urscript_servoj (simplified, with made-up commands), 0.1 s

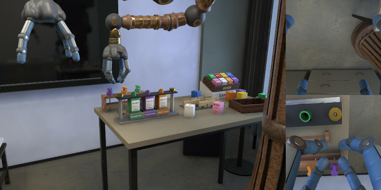R joints 42 46 -87 86 46 -90 38, 678 -176 205, 0 -1 -100, 100 8 0, 39, tips 0 -29 179, 29 0 179, 0 29 179, -29 0 179. L joints -50 57 86 104 -58 -101 48, 651 265 359, 0 0 -100, 13 -99 0, 195, tips 0 110 179, 110 0 179, 0 -110 179, -110 0 179. Torso joints 652. Base. Camera -4 834 418, 45 -86 -24, -89 -46 0
right: servoj([0.7360, 0.8107, -1.5151, 1.5004, 0.7998, -1.5686, 0.6673])
right: rq_move(205)
right: set_thumb([0.000, -0.029, 0.179])
right: set_index([0.029, 0.000, 0.179])
right: set_middle([0.000, 0.029, 0.179])
right: set_ring([-0.029, 0.000, 0.179])
left: servoj([-0.8792, 0.9966, 1.5071, 1.8198, -1.0144, -1.7550, 0.8325])
left: rq_move(0)
left: set_thumb([0.000, 0.110, 0.179])
left: set_index([0.110, 0.000, 0.179])
left: set_middle([0.000, -0.110, 0.179])
left: set_ring([-0.110, 0.000, 0.179])
set_torso([0.652])
set_base([0.000, 0.000, 0.0000])

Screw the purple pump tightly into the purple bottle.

right: servoj([0.7266, 0.8947, -1.5518, 1.4169, 0.8920, -1.4892, 0.2672])
right: set_thumb([0.000, -0.030, 0.179])
right: set_ring([-0.030, 0.000, 0.179])
left: servoj([-0.8798, 0.9958, 1.5083, 1.8208, -1.0133, -1.7548, 0.8317])
set_torso([0.653])
set_base([0.000, 0.000, -0.0002])
